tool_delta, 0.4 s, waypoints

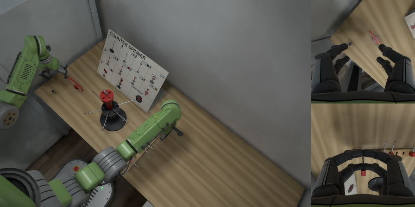R 128 999 314, 2 100 -3, -65 -1 -76, 0, tips 19 -7 130, 18 7 130, -18 7 130, -18 -7 131. L -447 952 600, -2 100 9, 99 0 12, 73, tips 18 45 147, 18 -44 146, -18 -44 146, -18 45 146. Base. Camera 1938, 7 90 43, 100 -8 0

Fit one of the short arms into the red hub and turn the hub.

R500500500t499511492i500482487m500484489r500516489 L501500501500500500501t500500500i500500500m500500500r500500500 B496498500
